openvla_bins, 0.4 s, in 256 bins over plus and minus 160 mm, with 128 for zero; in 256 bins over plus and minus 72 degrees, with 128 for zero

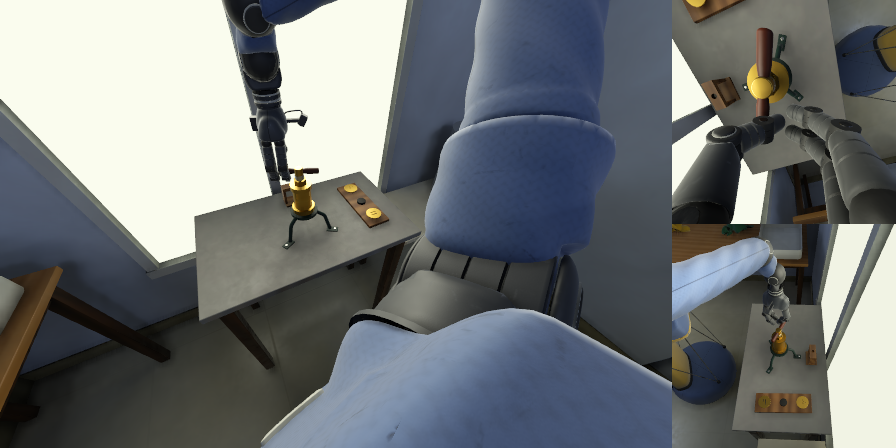R -153 -146 634, 0 71 71, 6 71 -71, 0, tips 0 -10 175, 15 12 178, -15 13 178. Base. Camera 608, 0 -70 -71

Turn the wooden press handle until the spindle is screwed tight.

129 129 112 128 128 128 97 128 104 127 128 148 128 128 147 128 128 128 128
